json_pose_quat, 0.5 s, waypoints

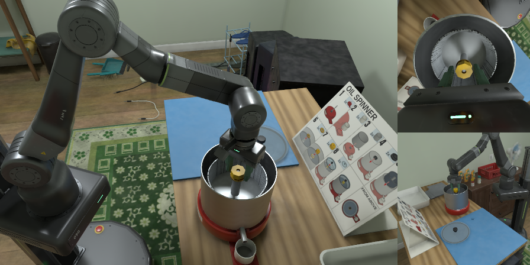R 591 171 1032, 0 0 -100, -94 33 0, 47. Base. Camera 649 -356 1688, -22 68 -70, 95 31 -1
{"arm": {"position": [0.591, 0.171, 1.032], "rotation": [0.002, 0.578, -0.816, 0.001], "gripper": 0.047}, "base": [0.000, 0.000, 0.000]}

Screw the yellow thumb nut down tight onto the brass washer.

{"arm": {"position": [0.590, 0.171, 1.032], "rotation": [0.001, 0.907, -0.422, -0.001]}}
